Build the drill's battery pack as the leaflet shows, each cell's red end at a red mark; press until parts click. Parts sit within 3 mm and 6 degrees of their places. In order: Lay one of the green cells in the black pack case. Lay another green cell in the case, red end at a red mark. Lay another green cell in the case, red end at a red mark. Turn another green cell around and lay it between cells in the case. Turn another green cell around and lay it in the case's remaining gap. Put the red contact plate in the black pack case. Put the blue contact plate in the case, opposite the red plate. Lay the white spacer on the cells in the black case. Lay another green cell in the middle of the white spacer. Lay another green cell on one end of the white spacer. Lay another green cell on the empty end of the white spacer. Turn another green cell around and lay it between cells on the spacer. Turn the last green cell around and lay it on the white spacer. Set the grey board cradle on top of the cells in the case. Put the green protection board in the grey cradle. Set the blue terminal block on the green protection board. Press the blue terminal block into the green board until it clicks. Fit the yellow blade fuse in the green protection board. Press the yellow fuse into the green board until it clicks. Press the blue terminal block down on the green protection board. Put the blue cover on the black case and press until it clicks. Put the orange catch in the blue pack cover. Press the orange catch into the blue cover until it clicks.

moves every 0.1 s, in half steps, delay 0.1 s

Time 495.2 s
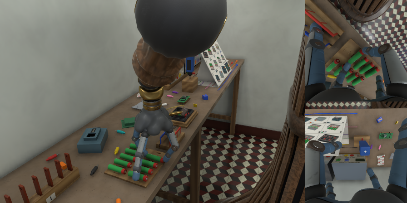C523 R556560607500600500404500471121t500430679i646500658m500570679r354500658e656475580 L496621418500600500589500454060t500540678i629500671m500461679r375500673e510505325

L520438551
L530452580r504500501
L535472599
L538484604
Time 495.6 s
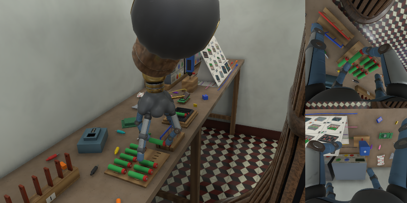C523 R556560607500600500404500471121t500430679i646500658m500570679r354500658e656475580 L500610429500600500589500454060t500540678i628500672m500461679r382500676e508507330

L540490606
L541496604
L541498604
L538500604e542546597
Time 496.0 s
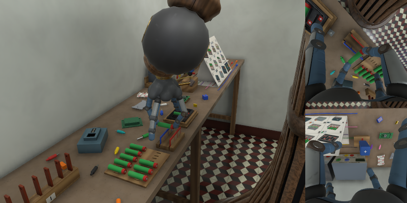C523 R556560607500600500404500471121t500430679i646500658m500570679r354500658e656475581 L509608453500600499589499454060t500540678i628500672m500461679r384500676e511518350

L538502604e553542599
L536504600e557536597
L534508593e560530591
L528514575e555524574
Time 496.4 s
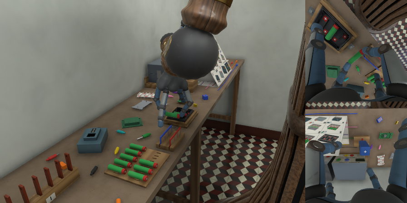C523 R556560607500600500404500471121t500430679i646500658m500570679r354500658e656475580 L517608476501600499589499454060t500540678i628500672m500461679r384500676e522527373

L521518556
L512516533
L506514515
L499508504504500501500
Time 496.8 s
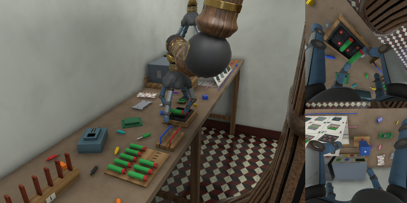C523 R556560607500600500404500471121t500430679i646500658m500570679r354500658e656475581 L522612489501600499589499454060t500540678i628500672m500461679r384500676e532531386

hold
hold
hold
L501498498
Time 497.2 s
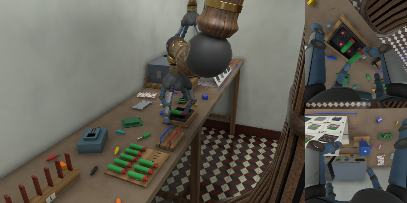C523 R556560607500600500404500471121t500430679i646500658m500570679r354500658e656475581 L522613490500600500589500454060t500540678i628500672m500461679r384500676e532531387

hold
hold
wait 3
L500506497
L500512497
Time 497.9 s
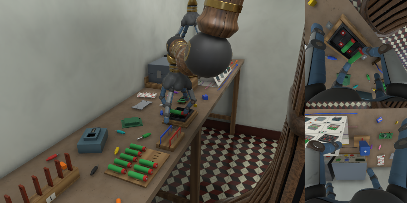C523 R556560607500600500404500471121t500430679i646500658m500570679r354500658e656475581 L522613491500600500589500454060t500540678i628500672m500461679r384500676e532531387

L501516496
L501516496
L500512497
L500508497t500494498i501500499m500508498
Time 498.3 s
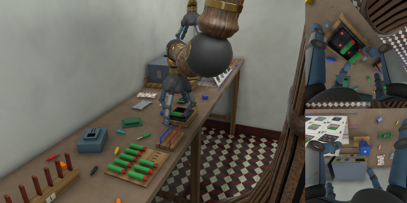C523 R556560607500600500404500471121t500430679i646500658m500570679r354500658e656475581 L522617490500600500589500454060t500540678i628500672m500461679r384500676e533532387

Lt500498499m500503499
Lt500501500i501500500m500499500
Lt500502500
Lt500502500m500498500
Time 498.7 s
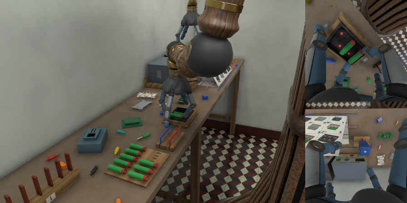C523 R556560607500600500404500471121t500430679i646500658m500570679r354500658e656475581 L522618491500600500589500454062t500541679i625500674m500460679r384500676e533532387

Lt500502500m500498500
Lt500502500i508500495m500496500r488500494
Lt500502500i513500491r480500489
Li512500491
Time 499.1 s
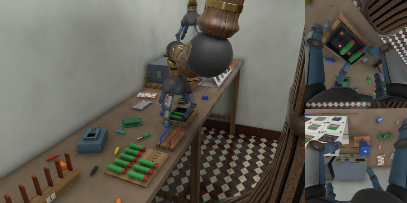C523 R556560607500600500404500471121t500430679i646500658m500570679r354500658e656475581 L522618491500600500589500454066t500543679i629500671m500458679r382500676e533532387

Li509500493r485500490
Li507500494r488500492
Li506500495r490500493
Lr494500495
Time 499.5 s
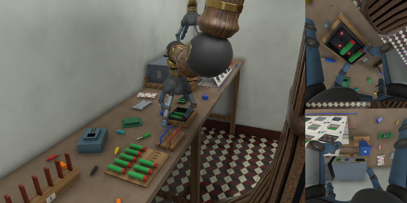C523 R556560607500600500404500471121t500430679i646500658m500570679r354500658e656475581 L522618491500600500589500454069t500545679i642500661m500456679r361500663e533532387

Lr497500498
Lr498500498
Lr497500497
hold
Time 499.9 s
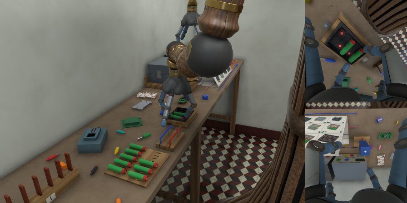C523 R556560607500600500404500471121t500430679i646500658m500570679r354500658e656475581 L522618491500600500589500454070t500545679i645500658m500456679r355500659e533532387

L501498496
L502498494
hold
hold
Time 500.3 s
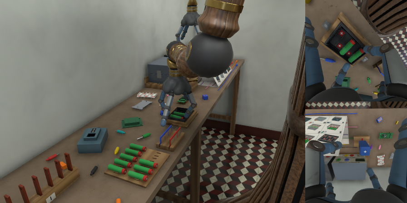C523 R556560607500600500404500471121t500430679i646500658m500570679r354500658e656475581 L522618490500600500589500454070t500545679i646500658m500456679r354500657e533532387

hold
L499480492
L494462482
L483460460e445484463
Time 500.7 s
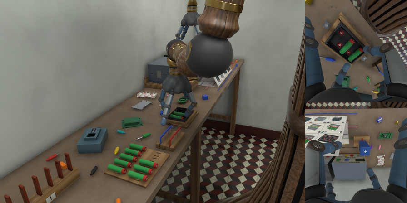C523 R556560607500600500404500471121t500430679i646500658m500570679r354500658e656475581 L522615490500600500589500454070t500545679i646500658m500456679r354500657e533532386

L475468436e425476440
L468476416e436474426
L466484407498500499500
L465488404
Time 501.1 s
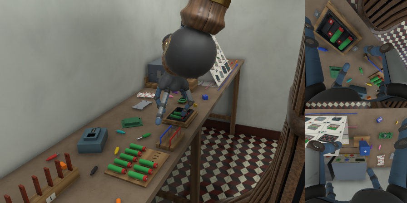C523 R555560607500600500404500471121t500430679i646500658m500570679r354500658e656475581 L516609475499600501589501454070t500545679i646500658m500455679r354500657e520527373

L467492402
L465496401
L464498403
L464500403498502499500
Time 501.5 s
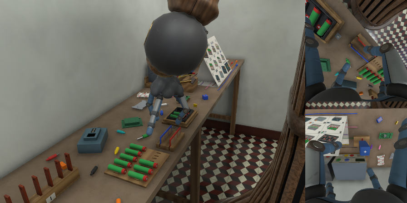C523 R556560607500600500404500471121t500430679i646500658m500570679r354500658e656475580 L508607454499600501589501454070t500545679i646500658m500455679r354500657e511519353

L462500401
L462502401
L463504404
L466508407
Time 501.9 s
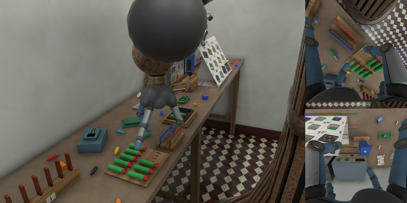C523 R556560607500600500404500471121t500430679i646500658m500570679r354500658e656475580 L500608433499600501588501453070t500545679i646500658m500455679r354500657e506509335

L467510411e513466438
L473512423e525478451
L477516440e518484466
L485516459
